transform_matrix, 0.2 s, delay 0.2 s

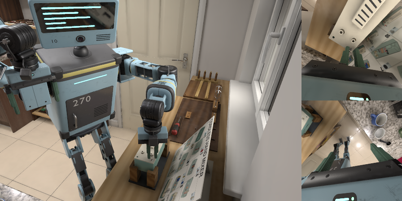R 328 -281 417, 0 0 -100, 0 -100 0, 110. L 553 24 162, 7 -4 -100, 60 80 1, 16. Base. Camera 990 -383 760, -64 58 -50, 66 75 2
right matrix: 1.000 0.001 0.001 0.328 0.001 -1.000 0.001 -0.281 0.001 -0.001 -1.000 0.417; gripper: 0.110
left matrix: -0.795 0.603 0.067 0.553 0.602 0.797 -0.043 0.024 -0.080 0.007 -0.997 0.162; gripper: 0.016
base: 0.000 0.000 0.000

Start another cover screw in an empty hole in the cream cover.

right matrix: 1.000 0.001 0.002 0.329 0.001 -1.000 0.001 -0.281 0.002 -0.001 -1.000 0.417
left matrix: -0.921 0.381 0.077 0.542 0.380 0.925 -0.023 0.110 -0.080 0.008 -0.997 0.166
